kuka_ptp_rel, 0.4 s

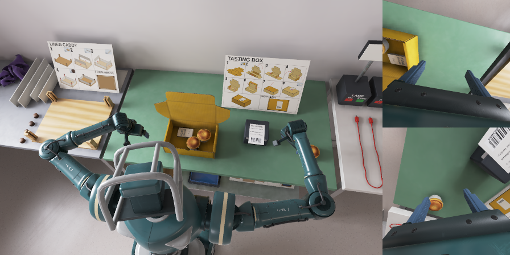R joints 95 77 -93 94 -99 86 -118, 461 -488 121, 15 -13 -98, 71 70 1, 81. L joints 100 67 -93 127 87 -86 60, 398 258 147, 21 -1 -98, 0 100 0, 97. Torso joints 354. Base. Camera -115 -219 1220, 47 17 -86, 18 -98 -9

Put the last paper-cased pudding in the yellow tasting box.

R: PTP_REL {A1 -3.78, A2 0.17, A3 1.19, A4 -20.70, A5 4.70, A6 -5.58, A7 -35.18}
